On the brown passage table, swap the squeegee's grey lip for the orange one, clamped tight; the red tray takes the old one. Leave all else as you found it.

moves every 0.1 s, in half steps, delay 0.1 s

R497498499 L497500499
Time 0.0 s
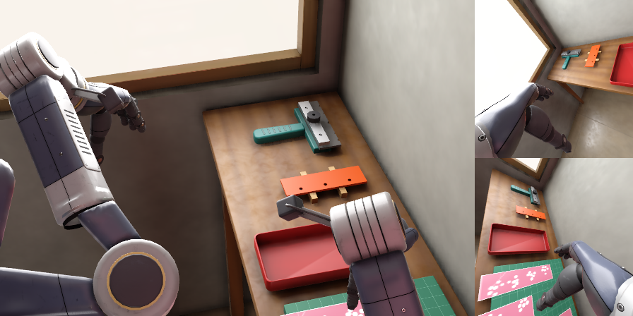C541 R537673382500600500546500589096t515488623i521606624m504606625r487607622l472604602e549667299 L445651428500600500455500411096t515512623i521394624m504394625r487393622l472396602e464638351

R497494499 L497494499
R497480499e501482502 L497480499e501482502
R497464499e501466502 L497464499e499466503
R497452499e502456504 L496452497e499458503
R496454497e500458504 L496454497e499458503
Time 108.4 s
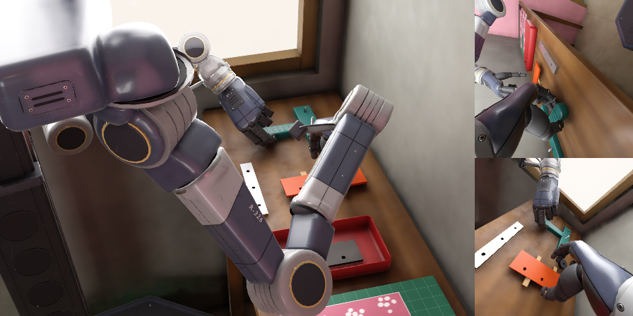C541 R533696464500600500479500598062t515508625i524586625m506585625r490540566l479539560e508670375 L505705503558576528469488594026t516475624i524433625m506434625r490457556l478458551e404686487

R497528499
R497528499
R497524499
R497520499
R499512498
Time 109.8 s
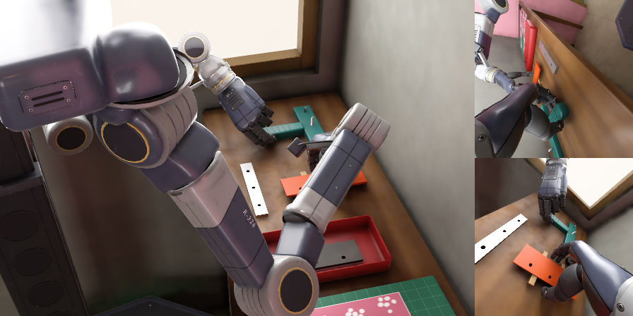C541 R533705464500600500479500598059t515510625i524584625m506584625r490540566l479539560e504673375 L505705503558576528469488594026t516475624i524433625m506434625r490457556l478458551e404686487

Rt500504500i500499500m500498500r500500499l500500499
Rt501508499i499498500m500498499r500500497l500500498
Rt501514497i499495499m500496498l501500497
Rm500494498r500500497
Rt500514497i499491498m500491498r500500497l501501497
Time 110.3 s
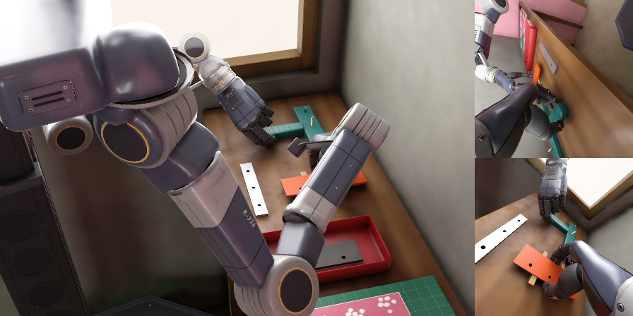C541 R533705464500600500479500598044t516518624i523577625m506577625r490540564l479539558e504673375 L505705503558576528469488594026t516475624i524433625m506434625r490457556l478458551e404686487

Rr500500497
Ri500491499r500500497l500500498
Ri500492499m499493498r500500497l500500498
R497494499
R497488499t501515498i499493499r500501497l500501498
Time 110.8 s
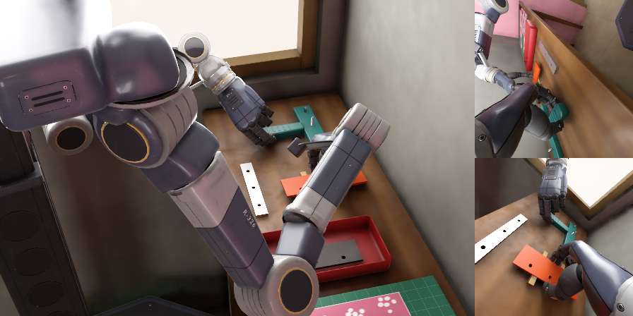C541 R533705464500600500479500598043t515517624i524575625m507576625r490540560l479540554e504673375 L505705503558576528469488594026t516475624i524433625m506434625r490457556l478458551e404686487

R500480500
R500472500
R497468499m500493499r499501499l500501498
R497470499e516486496
R497478499
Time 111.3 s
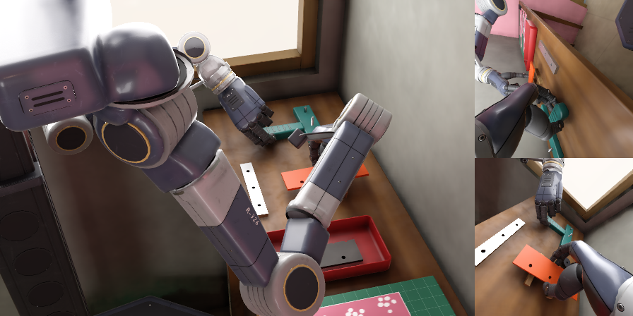C541 R533699464500600500479500598043t515517624i524575625m506576625r490541557l478541552e506672375 L505705503558576528469488594026t516475624i524433625m506434625r490457556l478458551e404686487

Rr500502499
hold
hold
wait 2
R501494502500512500500
R503492505500526500500
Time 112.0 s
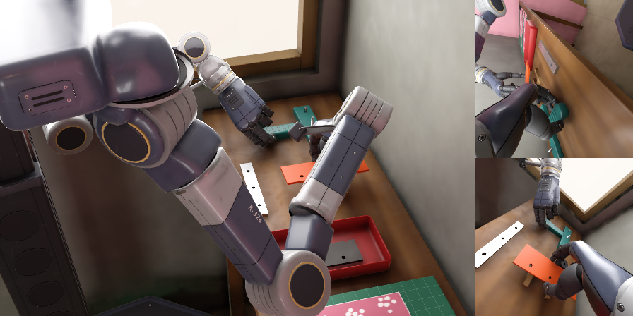C541 R533697464500600500479500598043t515517624i524575625m506576625r490543556l478542550e508670374 L505705503558576528469488594026t516475624i524433625m506434625r490457556l478458551e404686487

R502492517500540500500
R502492530500550500500
R501494547501556497500
R501498560501560497500
R499500568500562500500 Lt502466487i498518493
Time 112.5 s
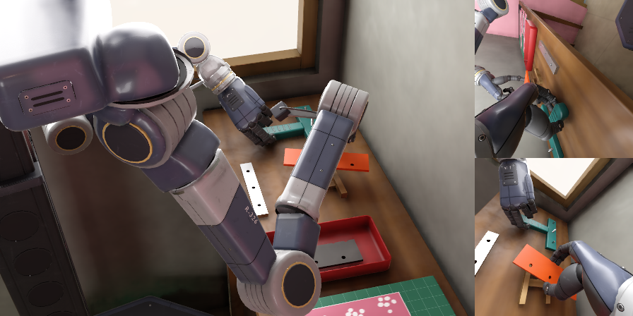C541 R534695470500600500519500598043t515517624i524575625m506576625r490543556l478542550e505674379 L505705503558576528469488594026t516475624i524433625m506434625r490457556l478458551e404686487

R499502570500562500500
R500504572499560498500
R499502572499560498500e526484583
R499502572499560498500e526476592
R500502572501560497500e517472599
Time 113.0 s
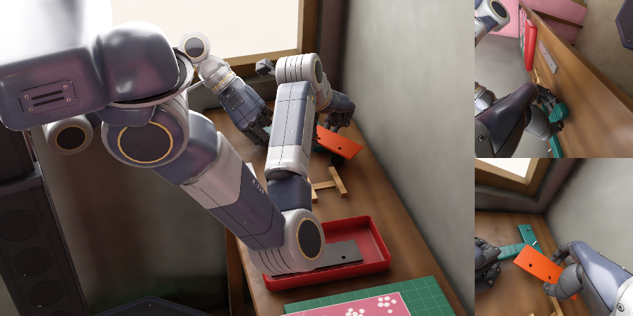C541 R534696488500600499566501575043t515517624i524575625m506576625r490543556l478542550e510673398 L505705503558576528469488594026t516475624i524433625m506434625r490457556l478458551e404686487

R499502570501560497500e507468602
R499500564501556497500e500466598
R498500548502542499500
R497498533502528499500
R498498514500514500500
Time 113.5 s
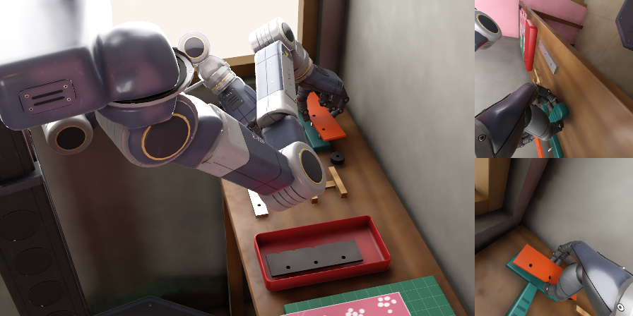C541 R535697508500600499596500527043t515517624i524575625m506576625r490543556l478542550e512665424 L505705503558576528469488594026t516475624i524433625m506434625r490457556l478458551e404686487

R499498503500504500500
hold
hold
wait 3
R500500496
hold
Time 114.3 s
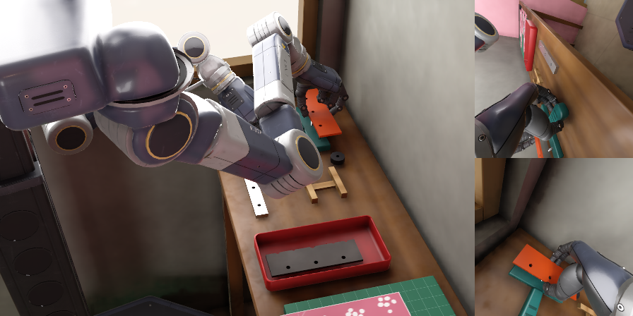C541 R535697510500600499598500521043t515517624i524575625m506576625r490543556l478542550e511663428 L505705503558576528469488594026t516475624i524433625m507434625r490457556l478458551e404686487

hold
R499498498
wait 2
R497506499
R496512500
R497514499
R499514498
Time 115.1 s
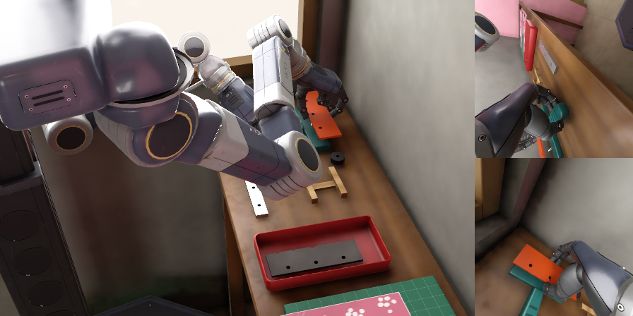C541 R535699510500600499598500521043t515517624i524575625m506576625r490543556l478542550e510664427 L505705503558576528469488594026t516475624i524434625m507434625r490457556l478458551e404686487

R499514498
R499512498
R499506498
hold
hold
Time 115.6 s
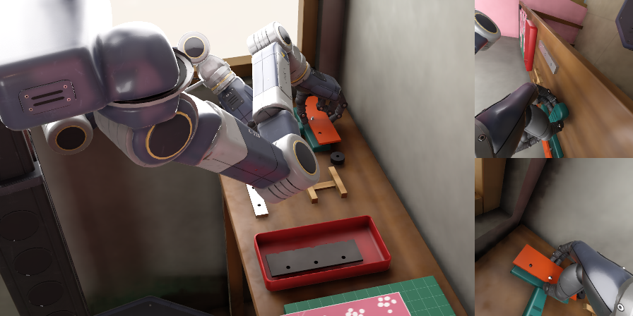C541 R535702510500600499598500521043t515517624i524575625m506576625r490543556l478542550e510665427 L505705503558576528469488594026t516475624i524434625m507434625r490457556l478458551e404686487

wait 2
Rt501507499i500496500m500496499
Rt500501500i500499500m500499500
Rt500498500i500501500m500502500
Rt500497500i500503500m500503500
Rt500496500i500504500m500504500
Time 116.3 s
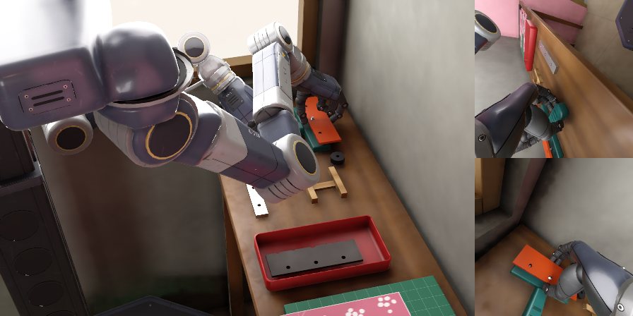C541 R535702510500600499598500521046t515516624i524577625m506577626r490543556l478542550e510665427 L505705503558576528469488594026t516475624i524433625m507434625r490457556l478458551e404686487

Rt500496500i500504500
Rt500496500i500502500m500502500
Rt500496500
hold
Rt500497500
Rt500497500
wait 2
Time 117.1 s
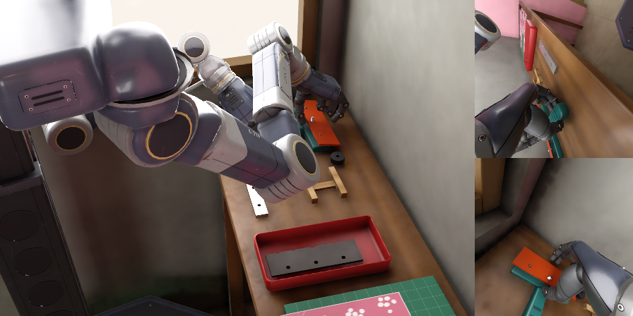C541 R535702510500600499598500521055t515511624i524581625m506581626r490543556l478542550e510665427 L505705503558576528469488594026t516475624i524433625m507434625r490457556l478458551e404686487

hold
R501492497
R504480496
R512478492t500501501m500501500r500499502l500499501
R521492487t500502501r500498506l501498505
R521508487t500502500r500499504l500498504
R509518491r500497504l501499506
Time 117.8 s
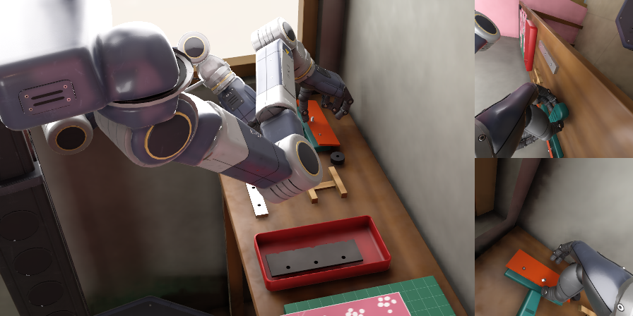C541 R537699508500600499598500521056t515511625i524581625m506582626r490542558l478541552e511664426 L505705503558576528469488594026t516475624i524433625m507434625r490457556l478458551e404686487

R500516496r500498504l500499504
R499508498l501499504
R499490498l500500502
R497470499t500501500r500501502
R493454499
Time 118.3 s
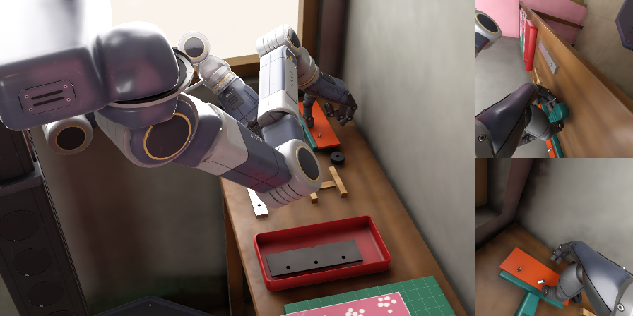C541 R539702507500600499598500521055t515511624i524581625m506582626r490539564l479539559e511665425 L505705503558576528469488594026t516475624i524433625m507434625r490457556l478458551e404686487

R484456495e511484508
R484468495
R494484496
hold
hold
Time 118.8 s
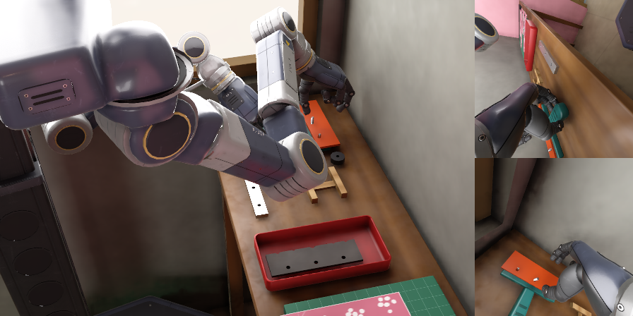C541 R536693507500600499598500521054t515512624i524581625m506582626r490540566l478539559e513663426 L505705503559576528469488594026t516475624i524433625m507434625r490457556l478458551e404685487

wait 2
Rt500499500i499502500m500499499
Rt500494501i498508501m499488495
Rt500486501i495516501m499470479
Rt501480499i494520498m500465461
Rt501482498i494516497m501477458
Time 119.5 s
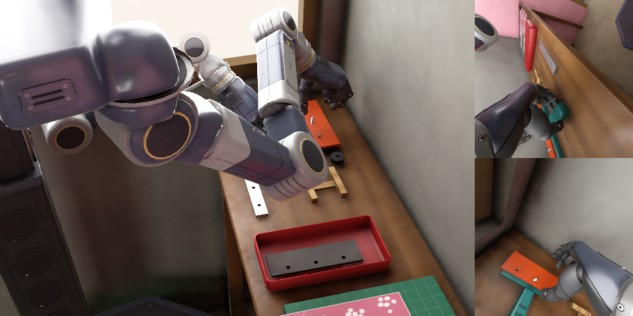C541 R537693507500600499598500521059t515502625i520594627m505559611r490540566l478539559e513662426 L505705503558576528469488594026t516475624i524433625m507434625r490457556l478458551e404685487

Rt500489498m501493474
Ri498503499m501499489
Rm500500496
hold
R494498488t500508502i500492502
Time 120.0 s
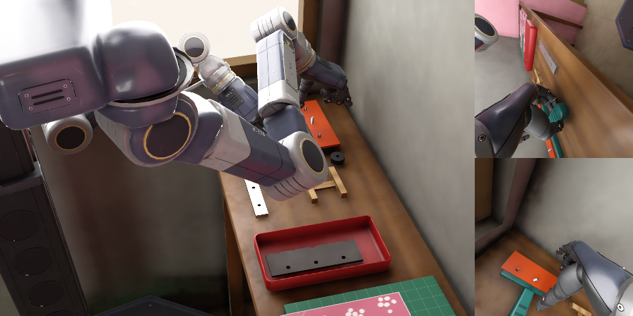C541 R537693507500600499598500521072t515488623i515605624m506544575r490540566l478539559e513662426 L505705503558576528469488594026t516475624i524433625m507434625r490457556l478458551e404685487

R488496468t500512501i500484501
R481494445500502500500t500512501i500484497
R472492422t500510498i500488492
R464494411t500509493i501488483
R454494409t500512486i501489486e476540434
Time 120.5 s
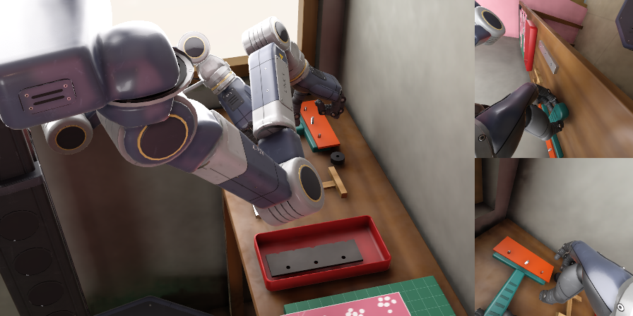C541 R532691493500600499598500520046t515503624i515585619m506544575r490540566l478539559e511668417 L505705503558576528469488594026t516475624i524434625m507434625r490457556l478458551e404685487

R442494413t501511484i501490491e469536439
R433498417t501511489i500497498e460536447
R427500423500502500500t500504495i500497500e451536451
R423500427t500503498i500498500
R422502430t500500499i500499500
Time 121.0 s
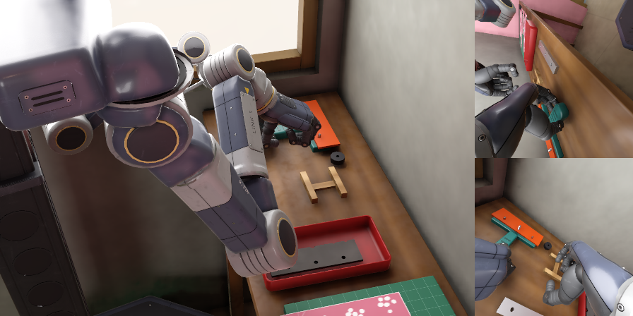C541 R516691473500600500598500520026t516518607i516574608m506544575r490540566l478539559e500679400 L505705503558576528469488594026t516475624i524434625m507434625r490457556l478458551e404686487

R427506431t500505499i500496499m500499498r500500499l501500499
R440510443t500501500i500499500m500500499r500500501l501500500e401526456
R464520469t500504500i501495499m500500498r500500499l500500499e422516465
R486528489t501500500i500501500m500500501r500500501l500500501e484500472
R493532495t501501500e528490472
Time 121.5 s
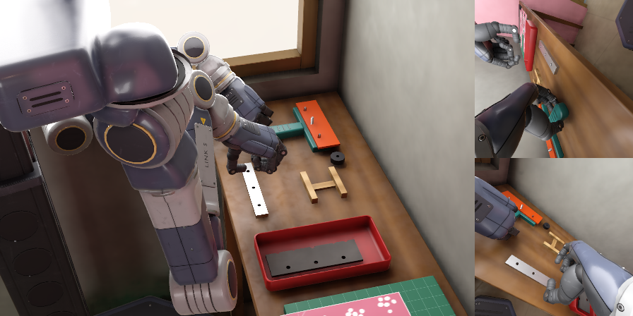C541 R499694457500600500598500519020t516522606i517569607m506544573r490540565l479539559e478687388 L505705503559576528469488594026t516475624i524433625m507434625r490457556l478458551e404686487

R496534496
R496534497 Lt503466487i497518494
R496526497
hold
R499502498
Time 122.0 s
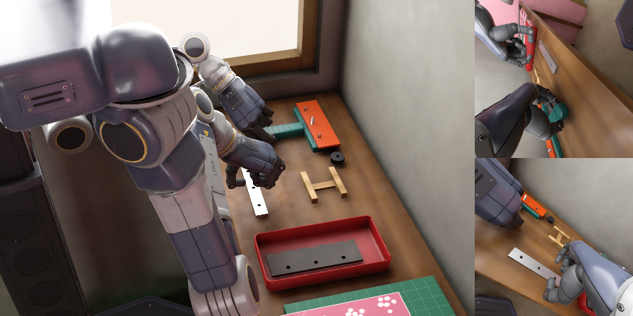C541 R499702457500600500598500519020t517522606i517571607m506543574r490540566l479539560e486684382 L505705503558576528469488594026t516475624i524433625m507434625r490457556l478458551e404686487

hold
hold
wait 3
R496498502
hold
hold
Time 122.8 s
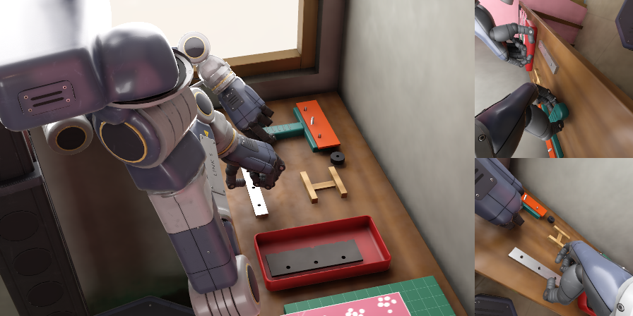C541 R499702457500600500598500519020t517522606i517571607m506543574r490540566l479539560e486684382 L505705503558576528469488594026t516475624i524433625m507434625r490457556l478458551e404686487

hold
R499514498
R501528497
R503534496
R502532499
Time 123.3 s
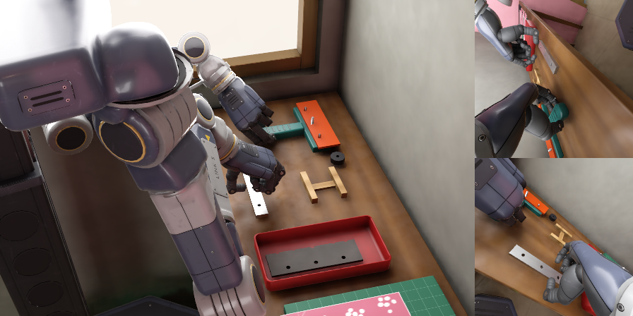C541 R499706457500600500598500519020t517522606i517571607m506543574r490540566l479539560e488683380 L505705503558576528469488594026t516475624i524433625m507434625r490457556l478458551e404686487

R500528500
R497522499
R497512499
R499504498
Ri500501501
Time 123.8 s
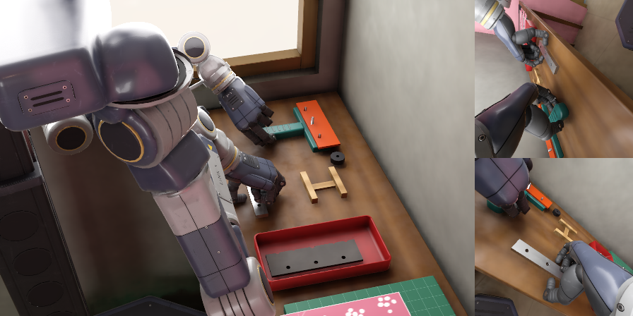C541 R499712457500600500598500519020t517522606i517571607m506543574r490540566l479539560e491681378 L505705503558576528469488594026t516475624i524433625m507434625r490457556l478458551e404686487

hold
Rt499500500
Ri499501501
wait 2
Rt501508500i501493501
Rt501509500i500497500
Rt501508498i501493498m500500497r500500498l500500498
Rt501511495i502489495r500500497
Rt501511495i502487494m500500497r500500497l501500497
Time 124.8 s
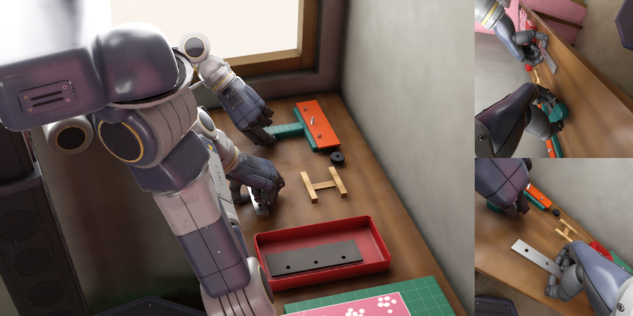C541 R499712457500600500598500519010t517530606i517567607m506543574r490540566l479539559e491681378 L505705503558576528469488594026t516475624i524433625m507434625r490457556l478458551e404686487

Rt501512495i502487495m500500497r500500497
Rt501513495i502486495m500500497r500500497l501501497
Ri503486494m500500497r500500497
Rt502514494m500500497r500500497l500500498
R497496499m500500497r500500497l500500498
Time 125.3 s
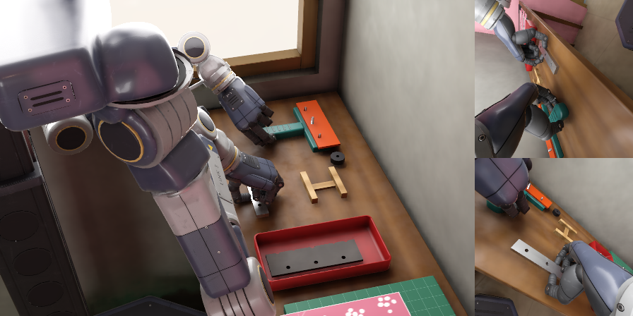C541 R499712457500600500598500519009t517531606i518565607m506544569r490540561l479540555e491681378 L505705503558576528469488594026t516475624i524433625m507434625r490457556l478458551e404686487

R498488501
R498474501i501486493m500500497r500501498l500501498
R498458501
R498452501
R497454499m500501499r499501499l500501499
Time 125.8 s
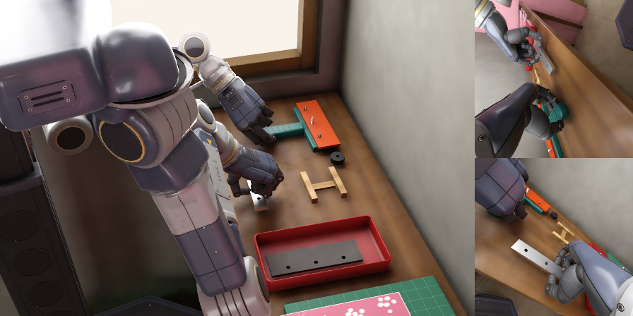C541 R499707457500600500598500519009t518531607i517565607m506544564r490541558l479541552e489682380 L505705503558576528469488594026t516475624i524433625m507434625r490457556l478458551e404686487

R499464498
hold
Rt500514493r500501499
hold
hold
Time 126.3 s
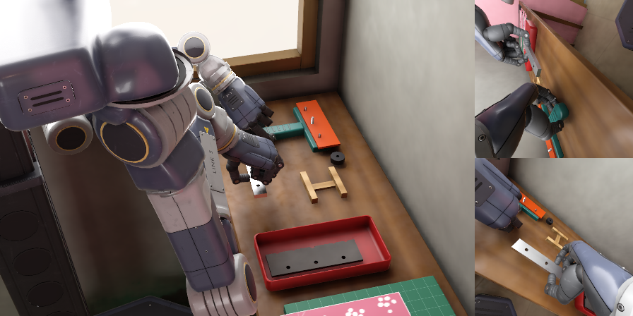C541 R499700457500600500598500519009t518531607i517565607m506545563r490542556l478542551e485684383 L505705503558576528469488594026t516475624i524433625m507434625r490457556l478458551e404686487

hold
R518496504
R540496509e487504502
R565496514503498501500e482506509
R583494518e492506520
